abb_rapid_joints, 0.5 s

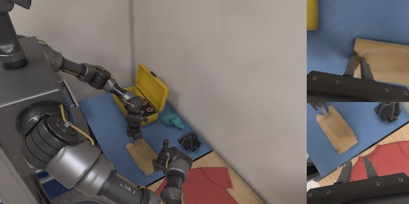R joints 39 41 -64 101 -56 -31 53, 474 -191 144, 24 35 -91, 93 -36 11, 33. L joints 51 9 -93 59 -60 -27 133, 471 109 14, 0 0 -100, -1 -100 0, 16. Torso joints 931. Base. Camera 88 -672 1072, 41 64 -65, 85 -52 3
T_ROB_R: MoveAbsJ [38.9,41.1,-63.7,101.5,-55.9,-31.5,52.8], vmax, fine, tool0;
T_ROB_R: g_MoveTo 33.5;
T_ROB_L: MoveAbsJ [51.3,9.4,-93.1,58.7,-59.9,-26.8,132.6], vmax, fine, tool0;
T_ROB_L: g_MoveTo 16.1;
Set_torso [930.8];
Set_base [0.0,0.0,0.0];

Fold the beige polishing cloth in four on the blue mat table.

T_ROB_R: MoveAbsJ [39.0,41.1,-63.7,101.4,-55.9,-31.4,52.8], vmax, fine, tool0;
T_ROB_L: MoveAbsJ [51.1,8.4,-93.3,57.7,-60.0,-27.2,132.8], vmax, fine, tool0;
T_ROB_L: g_MoveTo 15.4;
